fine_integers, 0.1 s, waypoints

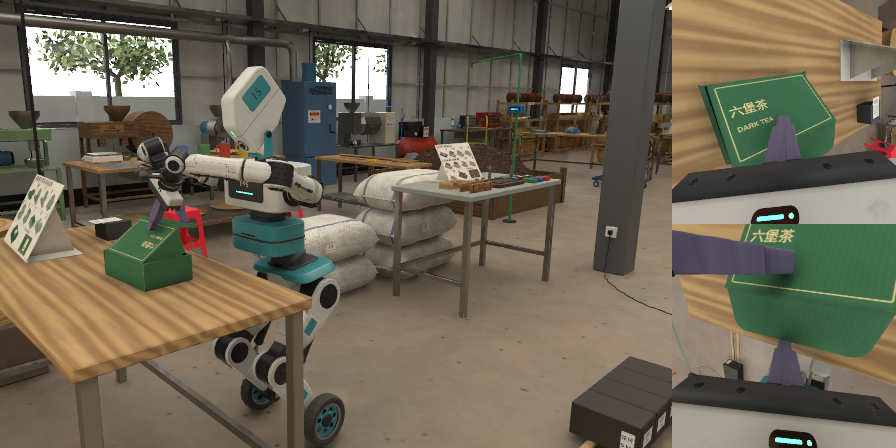R 405 1 172, -20 31 -93, -6 -95 -30, 0. L 531 15 172, 7 -55 -83, -5 -84 55, 0. Base. Camera 1410 1633 556, -72 -67 -21, -68 73 0
40492,133,17225,-28131,347,2989,0,53084,1507,17235,25600,-342,1108,0,0,0,0

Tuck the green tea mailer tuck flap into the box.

41761,88,14984,-28102,503,2876,14,53052,1518,17137,25602,-316,1155,0,1,0,2
